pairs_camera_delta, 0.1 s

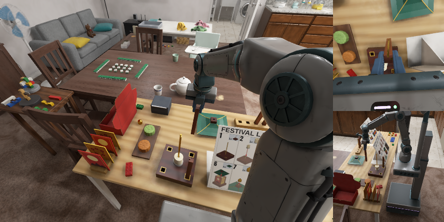R 136 -7 651, 2 65 76, 97 18 -18, 17. Base. Camera 725, 0 -72 -69

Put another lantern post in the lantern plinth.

position x=-55 y=+15 z=-26 rotation rx=-0.5 ry=+0.5 rz=+0.6 grip=-17 | base forward=+0 left=+0 turn_left=+0.0
